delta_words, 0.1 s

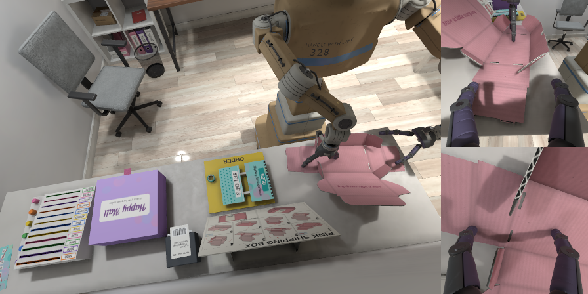R 342 951 374, 2 100 -7, 98 0 21, 126, tips 0 -75 146, 0 74 146. L 645 933 419, -88 47 -12, -13 0 99, 126, tips 0 75 146, 0 -73 147. Base. Camera 1767, -11 89 44, 99 12 0

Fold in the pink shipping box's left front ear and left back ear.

R left 4 down 4 near 12 ccw 8 close 9t500503501i500488504 L right 0t500500500i500500500 B500500500
